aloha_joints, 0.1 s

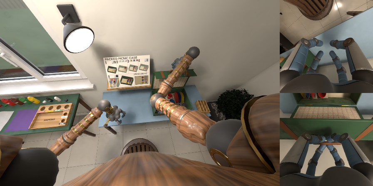R joints -19 41 56 102 -21 -105 -89, 746 -453 487, 38 -1 -93, 67 70 27, 14, tips 0 -19 176, 17 -2 175, -2 15 174, -15 1 173. L joints -92 -39 54 127 38 -92 -24, 403 145 287, -1 -18 -98, -25 95 -17, 40, tips 0 30 179, 29 0 179, 0 -29 179, -29 0 179. Torso joints 695. Base. Camera 108 -9 1145, 53 -7 -84, -13 -99 0
[-1.614, -0.689, 0.946, 2.220, 0.661, -1.604, -0.412, 0.20, 0.000, 0.030, 0.179, 0.029, 0.000, 0.179, 0.000, -0.029, 0.179, -0.029, 0.000, 0.179, -0.334, 0.712, 0.986, 1.778, -0.372, -1.835, -1.556, 0.07, 0.000, -0.019, 0.176, 0.017, -0.002, 0.175, -0.002, 0.015, 0.174, -0.015, 0.001, 0.173, 0.695, 0.000, 0.000, 0.000]

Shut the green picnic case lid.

[-1.613, -0.689, 0.944, 2.221, 0.661, -1.604, -0.412, 0.20, 0.000, 0.030, 0.179, 0.030, 0.000, 0.179, 0.000, -0.030, 0.179, -0.029, 0.000, 0.179, -0.341, 0.700, 0.991, 1.804, -0.362, -1.843, -1.559, 0.00, -0.001, -0.003, 0.166, -0.003, 0.010, 0.162, 0.011, -0.004, 0.161, 0.000, -0.011, 0.162, 0.695, 0.000, 0.000, 0.000]
